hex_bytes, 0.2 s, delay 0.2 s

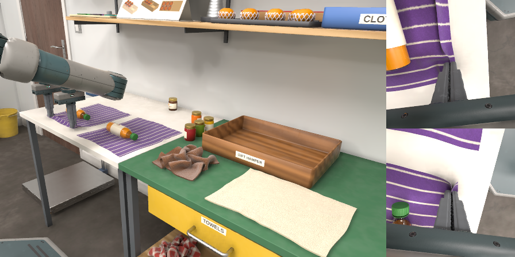R -564 513 1339, 0 100 0, -66 0 -76, 2. L -741 513 1492, 0 100 0, -66 0 -75, 1. Base. Camera 529, 1 36 93, 100 -3 0

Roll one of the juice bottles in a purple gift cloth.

7FE7C676C7DD806802FA08047C076C7C7809803FAC800800800
